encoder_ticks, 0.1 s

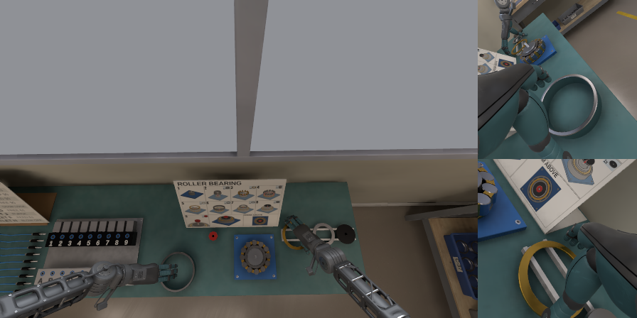R joints -21 34 -33 77 37 -5 -18, 239 -256 21, 0 0 -100, 86 51 0, 96, tips 15 -32 111, 21 124 111, 4 124 113, -13 125 110. L joints -5 68 -73 93 -44 17 45, 98 321 98, 0 0 -100, -2 100 0, 96, tips 15 30 113, 21 -123 113, 4 -123 114, -13 -124 111. Torso joints 752. Base. Head 0 69. Camera 216 0 1030, 36 0 -93, 0 -100 0
1808,2433,1670,2925,2472,1991,1844,96,15,-32,111,21,124,111,4,124,113,-13,125,110,1990,2826,1218,3110,1545,2241,2562,96,15,30,113,21,-123,113,4,-123,114,-13,-124,111,752,0,0,2048,2049,2831

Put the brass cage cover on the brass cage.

1829,2431,1644,2895,2481,2009,1846,96,15,-29,113,21,122,114,4,120,117,-13,120,114,1990,2826,1218,3110,1545,2241,2562,96,15,30,113,21,-123,112,4,-123,114,-13,-124,111,752,0,0,2048,2049,2831
